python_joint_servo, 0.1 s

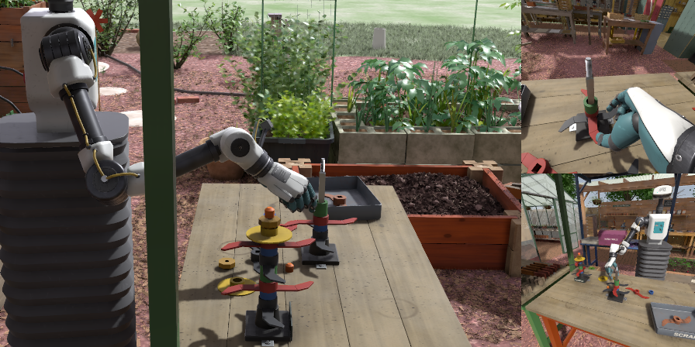R joints 13 30 100 24 -66 53, 551 -379 143, 31 39 -87, 79 -62 1, 31, tips 15 15 124, 15 78 125, 6 44 74, -10 41 65, -21 39 58. Torso joints 448. Base. Camera 194 -2081 788, 15 94 -31, 99 -15 1
arm.servo_j([0.235, 0.524, 1.741, 0.411, -1.150, 0.933])
arm.gripper.move(0.031)
arm.move_thumb(0.015, 0.015, 0.124)
arm.move_index(0.015, 0.078, 0.125)
arm.move_middle(0.006, 0.044, 0.074)
arm.move_ring(-0.010, 0.041, 0.065)
arm.move_little(-0.021, 0.039, 0.058)
torso.move(0.448)
base.move(0.000, 0.000, 0.000)

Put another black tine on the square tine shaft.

arm.servo_j([0.025, 0.607, 1.882, 0.418, -1.065, 1.047])
arm.move_thumb(0.015, 0.016, 0.124)
arm.move_little(-0.021, 0.039, 0.059)
